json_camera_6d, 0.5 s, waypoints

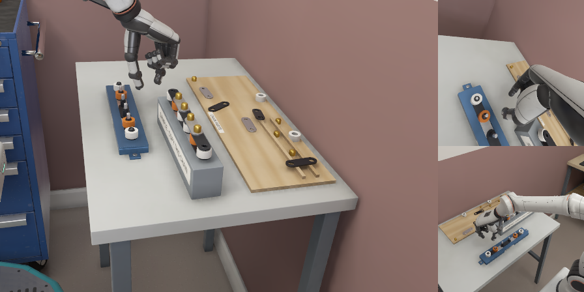R -180 -171 1182, -7 89 45, 67 -29 68, 20, tips 21 37 176, 21 97 178, 9 60 104, -14 57 93, -31 56 84. Base. Camera 1392, 8 -86 -51
{"arm": {"position": [-0.180, -0.171, 1.182], "rotation": [-0.740, -0.348, 0.576, 0.670, -0.292, 0.683], "gripper": 0.020, "thumb": [0.021, 0.037, 0.176], "index": [0.021, 0.097, 0.178], "middle": [0.009, 0.060, 0.104], "ring": [-0.014, 0.057, 0.093], "little": [-0.031, 0.056, 0.084]}, "base": [0.000, 0.000, 0.000]}

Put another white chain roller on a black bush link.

{"arm": {"position": [-0.050, -0.168, 1.213], "rotation": [-0.207, -0.597, 0.775, 0.971, -0.028, 0.238], "gripper": 0.020, "thumb": [0.021, 0.036, 0.176], "index": [0.021, 0.095, 0.178], "middle": [0.009, 0.062, 0.106], "ring": [-0.014, 0.057, 0.094], "little": [-0.030, 0.056, 0.084]}, "base": [0.000, 0.000, 0.000]}
